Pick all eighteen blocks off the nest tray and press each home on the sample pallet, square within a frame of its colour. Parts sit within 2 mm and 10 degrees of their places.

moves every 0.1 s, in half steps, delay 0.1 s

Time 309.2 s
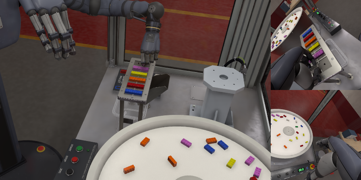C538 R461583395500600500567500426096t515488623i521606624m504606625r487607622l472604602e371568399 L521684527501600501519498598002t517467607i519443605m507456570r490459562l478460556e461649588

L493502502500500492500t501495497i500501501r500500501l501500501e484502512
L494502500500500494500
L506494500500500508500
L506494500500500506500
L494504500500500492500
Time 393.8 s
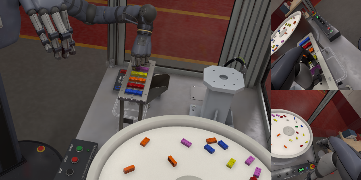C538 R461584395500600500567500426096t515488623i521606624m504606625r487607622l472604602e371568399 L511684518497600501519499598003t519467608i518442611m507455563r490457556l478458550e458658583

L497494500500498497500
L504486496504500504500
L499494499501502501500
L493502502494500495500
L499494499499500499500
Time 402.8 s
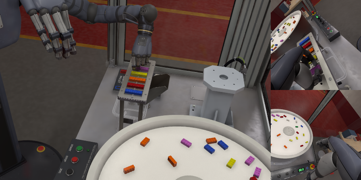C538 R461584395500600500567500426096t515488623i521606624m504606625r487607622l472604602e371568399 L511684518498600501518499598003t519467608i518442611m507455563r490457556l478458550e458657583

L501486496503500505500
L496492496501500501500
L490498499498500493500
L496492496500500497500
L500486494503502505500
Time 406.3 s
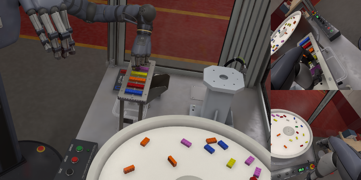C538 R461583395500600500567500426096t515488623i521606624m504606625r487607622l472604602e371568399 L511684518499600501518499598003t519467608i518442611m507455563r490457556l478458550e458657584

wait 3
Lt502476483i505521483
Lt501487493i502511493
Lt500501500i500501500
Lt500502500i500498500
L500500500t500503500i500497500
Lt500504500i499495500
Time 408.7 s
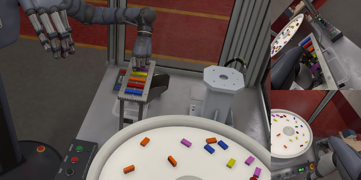C538 R460583395500600500567500426096t515488623i521606624m504606625r487607622l472604602e371568399 L511686518499600493518507598011t517471607i517434608m506456574r490460566l478461559e456659583

Li500502499
hold
Lt501499500
Lt501495500i501505500
hold
Lt500496500
Lt499502499i500505500
Li500505500
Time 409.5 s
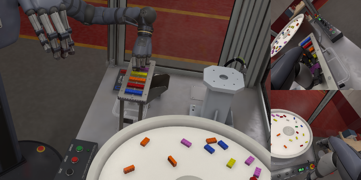C538 R460583395500600500567500426096t515488623i521606624m504606625r487607622l472604602e371568399 L511686518499600493518507598005t518468607i518438607m506456574r490460566l478461559e456659583

Li500499500
Lt501493497i501506496m500500498r500500498l501499499
Lt502484493i503513492m501500497r500500497l501500497
Lt503479489i504518489m501500497r500500497l501500497
Lm500500497r500500497l501500497
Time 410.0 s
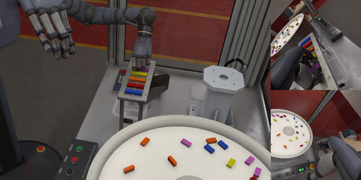C538 R461583395500600500567500426096t515488623i521606624m504606625r487607622l472604602e371568399 L512686518499600494518506598003t518467605i521440607m506456572r490460564l479461557e456659583

Lt502480489i502520488m500500497r500500497
Lm500500497r500500497l500500498
Lt503480488m500500497r500500497l500500498
Lm500500497l500500498
Lm500500497r500499497l500499498
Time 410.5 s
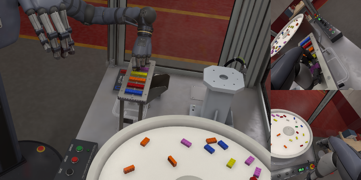C538 R460583395500600500567500426096t515488623i521606624m504606625r487607622l472604602e371568399 L511686518499600494519506598003t517467606i518440608m506456567r490460560l479461554e456659584

hold
L501508499503500500500i504520486m500499498l500499499
L501506499506500500500
L504504498506500503500m500499498r500499499l500499499
L507502498507500507500
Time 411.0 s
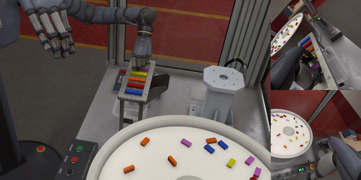C538 R460583395500600500567500426096t515488623i521606624m504606625r487607622l472604602e371568399 L511686518499600496519505598003t518467606i519441608m507455564r490459557l478459552e456659584

L501502499507500501500
L493504499505500488500r499499499
L494504500505500491500
L504500498507500507500
L503500497507500507500
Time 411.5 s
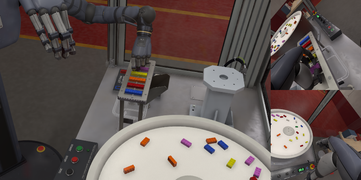C538 R461583395500600500567500426096t515488623i521606624m504606625r487607622l472604602e371568399 L512686518500600499519501598004t518467607i519441608m507455563r490458556l478459551e456658584

L493504499502500491500
L494504500501500493500
L504500498505500507500
L501500499505500507500
L494504500501500493500
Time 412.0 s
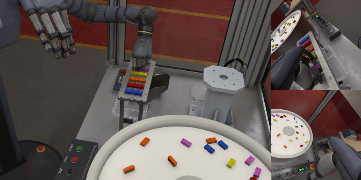C538 R460583395500600500567500426096t515488623i521606624m504606625r487607622l472604602e371568399 L512685518498600501519499598004t518467607i520441608m507455563r490458556l478459551e458657584

L494502500
L504498498503500505500
L501498499
L494502500501500493500
L494500500500500492500
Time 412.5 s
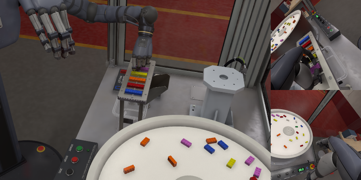C538 R461583395500600500567500426096t515488623i521606624m504606625r487607622l472604602e371568399 L512685518499600501519499598004t518467607i519441608m507455563r490458556l478459551e459656584

L504496498502500507500t502481488i503517488r500499499
L503498500502500507500t503479486i503519486
L494500500500500492500
L494500500500500492500
L504496498502500507500
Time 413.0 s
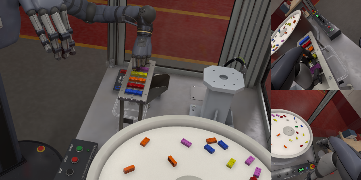C538 R461584395500600500567500426096t515488623i521606624m504606625r487607622l472604602e371568399 L512685518502600501518499598004t518467607i519441608m507455563r490457556l478459551e457657584

L501496499502500507500
L494500500501500493500t502481488i503518488
L494500500500500494500t502480487i504518487
L503496500502500507500t502479486i504519486
L503496500500500506500
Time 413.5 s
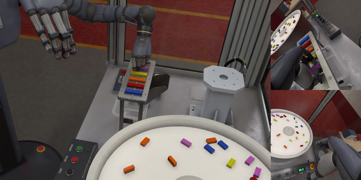C538 R461584395500600500567500426096t515488623i521606624m504606625r487607622l472604602e371568399 L512685518500600501519499598004t518467607i518441608m507455563r490457556l478459551e457657584

L494500500498498493500
L494498500498498493500
L504494498502500507500
L503494500502500507500
L494498500498500493500
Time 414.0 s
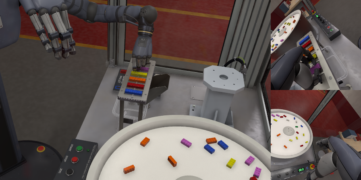C538 R461583395500600500567500426096t515488623i521606624m504606625r487607622l472604602e371568399 L512685518497600502519498598004t519467607i518441608m507455563r490457556l478459551e458656584

L494498500498500493500
L503494500502500507500
R497500500 L501496499502500507500
L493498499500500492500
L494498500498500493500
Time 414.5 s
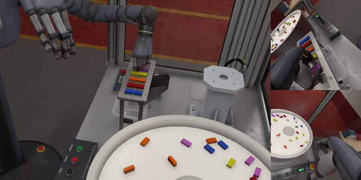C538 R461584395500600500567500426096t515488623i521606624m504606625r487607622l472604602e371568399 L512685518499600502518498598004t519467607i518441608m507455563r490457556l478459551e459656584

L503494500502500507500
L503494500502500507500
L493498502498500493500
L494498500
L503494500500500506500
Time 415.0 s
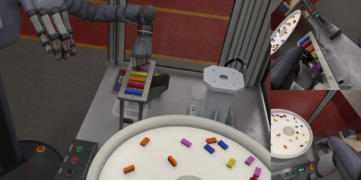C538 R461584395500600500567500426096t515488623i521606624m504606625r487607622l472604602e371568399 L512685518502600501518499598004t519467608i518441608m507455563r490457556l478459551e458656585

L503494500502500507500
L494498500500500494500
Lt500480486i503515491e488500511
L504498498500500506500t499484488i501509498m500499499l500499499
L507496498t499492495i499500506r500499499
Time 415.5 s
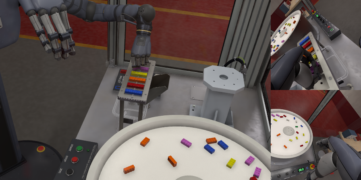C538 R460584395500600500567500426096t515488623i521606624m504606625r487607622l472604602e371568399 L511684518501600501519498598000t519462605i521452597m507455562r490457556l478459551e457656585

L496502502500498494500t500489494i499502506
L492504500t499498500i498495509m500502513r500503511l501503509
L496500502500500497500t499494499i499498507
Lt500491495i500501501m500501508r500502508l501502507
Lt502483490i502510494m500500499r500499499l500500499
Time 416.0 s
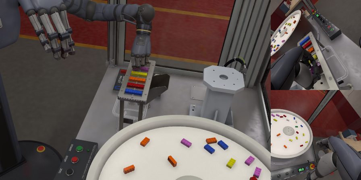C538 R460583395500600500567500426096t515488623i521606624m504606625r487607622l472604602e371568399 L511684518502600501518498598000t518461607i520449607m507457573r490460565l479461558e457656586

L501502499t504477483i504517487m500500497r500500497l501500497
L500490500496500502500t503479485i503515489r500500498l501500498
L500468500488500505500t501489493i501506495m499500500r500500501l501500501
L499458501483502507500t500505499i499493500m499500502r500500502l500500502
L499470501489502503500t499513502i497486501m500500504r500500502l500500503
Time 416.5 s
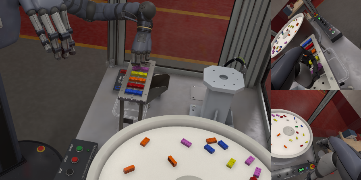C538 R461584395500600500567500426096t515488623i521606624m504606625r487607622l472604602e371568399 L511679518500600495518505598000t518458605i522449606m506457571r490460564l479461557e457656586

Lm500500503r500500502
hold
Lt500503499
L500498500500498500500
L500494497503490500500t500500499
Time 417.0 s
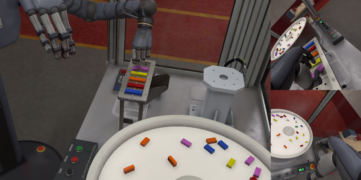C538 R461584395500600500567500426096t515488623i521606624m504606625r487607622l472604602e371568399 L511677518499600492519508598010t517471607i518435608m506457574r490460566l479461560e457656585

L500488497507482498500
L500480494508474497500
L500474492510470495500
L500474492510468495500
L500478494510470495500
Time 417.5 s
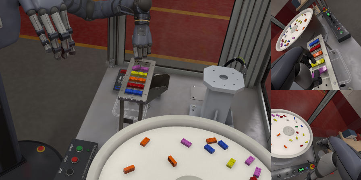C538 R461584395500600500567500426096t515488623i521606624m504606625r487607622l472604602e371568399 L511673517502600499498501600010t517471606i518435608m506457574r490460566l479461560e457655587

L500488494510472495500
L498504496507480495500
L499522499504490498500
L500528500
hold
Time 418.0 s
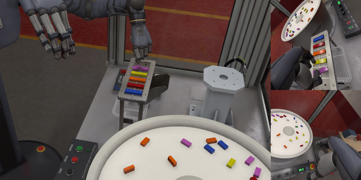C538 R461584395500600500567500426096t515488623i521606624m504606625r487607622l472604602e371568399 L511673517504600506480495598010t517471606i518435608m506457574r490460566l479461560e455655588

L500504500
hold
hold
L499518501499504507500
L499536501498508514500
L500538500499506513500
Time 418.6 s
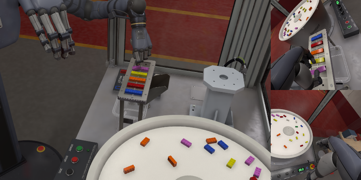C538 R460584395500600500567500426096t515488623i521606624m504606625r487607622l472604602e371568399 L511677517501600506482495598010t517471606i518435608m506457574r490460566l479461560e455656588

L500532500
L499524501
L499518501
L499510501
hold
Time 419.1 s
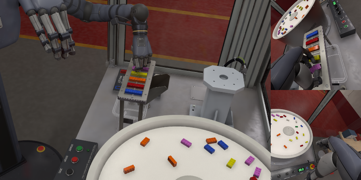C538 R461584395500600500567500426096t515488623i521606624m504606625r487607622l472604602e371568399 L511684517497600505484494599010t517471606i518435608m506457574r490460566l479461560e454657587

hold
hold
Lt500496500i500504500
Lt500495500i500505500
hold
Li500505500
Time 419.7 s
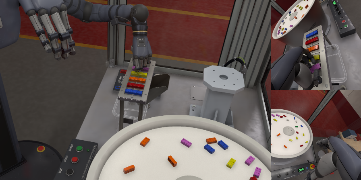C538 R461584395500600500567500426096t515488623i521606624m504606625r487607622l472604602e371568399 L511684517497600505484494599005t517468606i518438608m506457574r490460566l479461560e454657587

Li500505500
Lt500501499i500502499
Lt501498498i501505497m500500498r500500498l500500498
Lt501494496i501507495m500500497r500500497
Lm500500497r500500497l501500497
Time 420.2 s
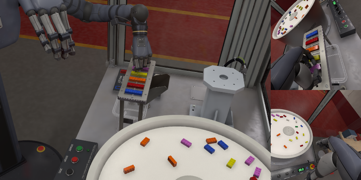C538 R461584395500600500567500426096t515488623i521606624m504606625r487607622l472604602e371568399 L511684517497600506484494599004t517467606i518440608m506457574r490460565l479461559e454657587

Lt501491496i502509496m500500497r500500497
Lm500500497r500500497l501499497
Lm500500497r500500497
Lm500500497r500500497l500500498
Lm500500497r500499497l500500498
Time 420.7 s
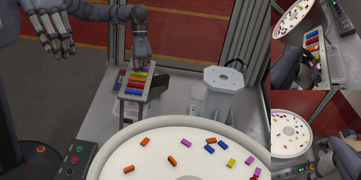C538 R461584395500600500567500426096t515488623i521606624m504606625r487607622l472604602e371568399 L511684517497600505484494599003t518467606i519440608m506457569r490460561l479460555e454657587

hold
L500494500t501492496m500500497r500499498l500499498
L500486500
L500474500
L497466500i501509495m500499499r499499499l500499499
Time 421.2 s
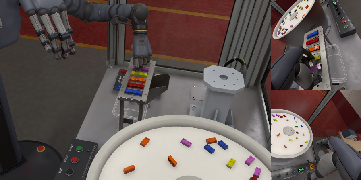C538 R461584395500600500567500426096t515488623i521606624m504606625r487607622l472604602e371568399 L511683517497600506484494599003t518467606i519441608m506457564r490459557l479459552e454657587

L499462499
L500464500
L500478500
hold
hold
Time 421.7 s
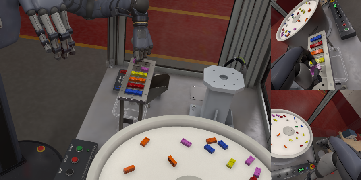C538 R461584395500600500567500426096t515488623i521606624m504606625r487607622l472604602e371568399 L511675517497600506484494599004t518467606i518441608m506456563r490458556l478458551e457654587

hold
L504496520500504503500
L507494544499508507500
L508498572499510510500
L508504590501510511500
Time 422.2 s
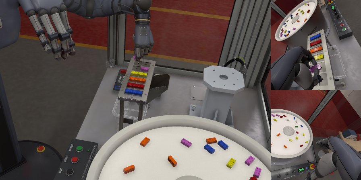C538 R461584395500600500567500426096t515488623i521606624m504606625r487607622l472604602e371568399 L512674523494600505488494599004t518467606i518441608m506456563r490458556l478458551e457654588

L507512597501510511500
L504522598501510511500
L499538591499510510500
L496552582499510510500e482480526
L492566571501510511500e483480525
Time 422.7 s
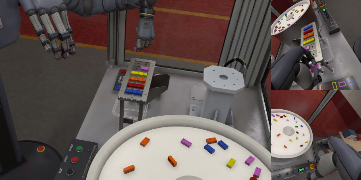C538 R461584395500600500567500426096t515488623i521606624m504606625r487607622l472604602e371568399 L512680548485599505498495600004t518467606i518441608m506456563r490458556l478458551e452653592

L489576560502510510500e489494512
L485588543499510510500e490510499
L485594529499508510500
L484596515499508507500
L482596505499508507500
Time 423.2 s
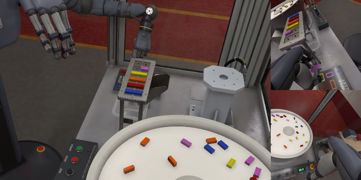C538 R461584395500600500567500426096t515488623i521606624m504606625r487607622l472604602e371568399 L509703560476597506506496600004t518467606i518441608m506456563r490458556l478458551e449652594

L484598497499508507500
L484596491499508507500
L488584489499506507500
L492572490499506507500
L497556495
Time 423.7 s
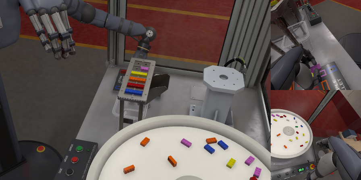C538 R461584395500600500567500426096t515488623i521606624m504606625r487607622l472604602e371568399 L505727559469595506514498599004t518467606i518441608m506456563r490458556l478458551e452659587

L499540499
L500520500
L500506500
hold
hold
L500516500499502501500
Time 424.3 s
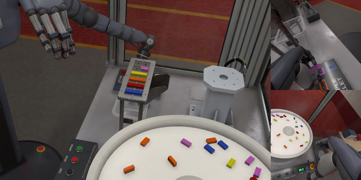C538 R461584395500600500567500426096t515488623i521606624m504606625r487607622l472604602e371568399 L504735559468595507515498599004t518467606i518441608m506456563r490458556l478458551e455662582

L500534500499502504500
L501538499499502504500
L501530499
L500522500
L499514501
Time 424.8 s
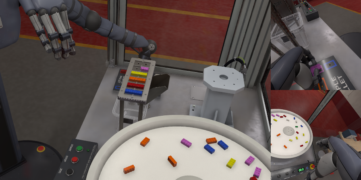C538 R461584395500600500567500426096t515488623i521606624m504606625r487607622l472604602e371568399 L505742559466594506516500599004t518467606i518441608m506456563r490458556l478458551e459663576

L500510500
L500508500
L499508499
L499510499
L500510500
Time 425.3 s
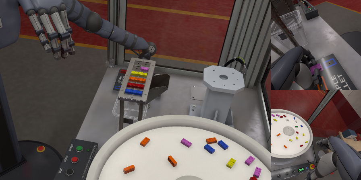C538 R460584395500600500567500426096t515488623i521606624m504606625r487607622l472604602e371568399 L505744559466594506516499599004t518467606i518441608m506456563r490458556l478458551e460663574

L500510500
hold
hold
hold
L497504500t499494498i501507497m500499500
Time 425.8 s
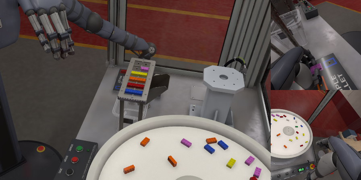C538 R460584395500600500567500426096t515488623i521606624m504606625r487607622l472604602e371568399 L505745559466594506516499599004t519467606i519441608m506456563r490458556l478458551e461664573

Lt499498499i500503499m500499500
L500502500t500501500i500499500m500501500
L500500500t500502500i500498500m500501500
L500498500t500504501i500496500
L500496500t500504500i500496500
L499488501t500502500i500496500m500501505r500500503l500502504
